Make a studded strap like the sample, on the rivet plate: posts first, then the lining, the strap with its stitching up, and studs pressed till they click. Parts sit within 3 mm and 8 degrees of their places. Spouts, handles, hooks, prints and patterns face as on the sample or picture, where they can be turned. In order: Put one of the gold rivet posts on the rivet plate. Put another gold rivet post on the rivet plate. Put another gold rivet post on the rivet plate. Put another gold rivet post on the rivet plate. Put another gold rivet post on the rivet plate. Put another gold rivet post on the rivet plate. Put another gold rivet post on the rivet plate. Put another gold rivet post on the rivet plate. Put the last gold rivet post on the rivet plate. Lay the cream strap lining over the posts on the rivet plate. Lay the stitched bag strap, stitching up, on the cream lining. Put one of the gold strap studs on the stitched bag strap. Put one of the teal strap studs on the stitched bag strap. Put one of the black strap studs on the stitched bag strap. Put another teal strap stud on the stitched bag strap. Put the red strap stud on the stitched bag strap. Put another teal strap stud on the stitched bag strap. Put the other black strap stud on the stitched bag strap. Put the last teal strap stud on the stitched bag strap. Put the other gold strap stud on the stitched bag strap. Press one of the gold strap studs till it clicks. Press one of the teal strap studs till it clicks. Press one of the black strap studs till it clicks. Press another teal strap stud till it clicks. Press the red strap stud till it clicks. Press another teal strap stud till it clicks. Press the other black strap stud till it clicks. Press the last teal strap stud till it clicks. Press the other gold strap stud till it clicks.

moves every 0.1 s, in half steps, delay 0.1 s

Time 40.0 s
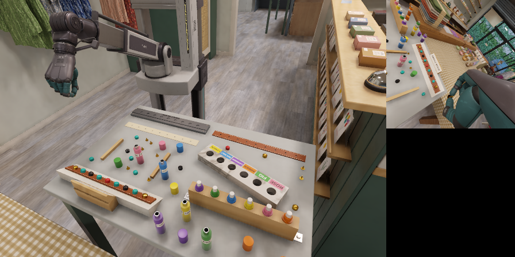C538 R396585410484599500503501400000t518537604i520557603m507533573r492528566l483531558e407547458

R523432575503528503500
R523432575502528504500
R525432574502530504500
R522436571503528503500
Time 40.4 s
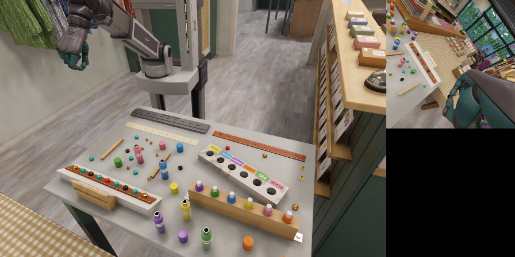C538 R402570427482598504480500402000t518537604i520557603m507533573r492528566l483531558e418535473

R521440566503526503500
R518450557501522501500
R514464547501516501500
R509482532501510501500
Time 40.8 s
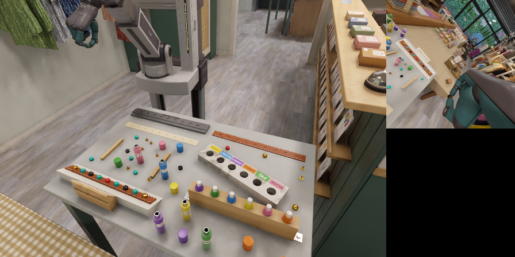C538 R408557442482598507461499408000t518537604i520557603m507533573r492528566l483531558e427525483

R505504513503504500500
R500512500
R497506497503500500500
hold
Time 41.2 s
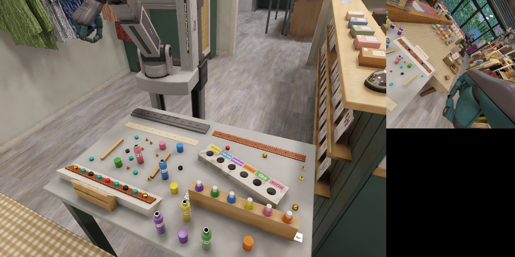C538 R409556447481598509457500410000t518537604i520557603m507533573r492528566l483531558e430525486

hold
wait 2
R497502497
R496502496
hold
